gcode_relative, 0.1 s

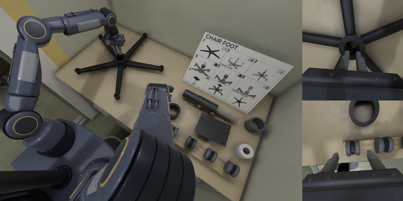R 412 -183 122, 0 0 -100, 0 -100 0, 74. L 637 259 113, 0 0 -100, -42 91 0, 17. Base. Camera 221 -301 743, 36 27 -89, 57 -82 -2

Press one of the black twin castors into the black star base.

T2 G91 G1 X0.0 Y0.0 Z-5.2 A0.0 B0.2 C-0.2 S16.8
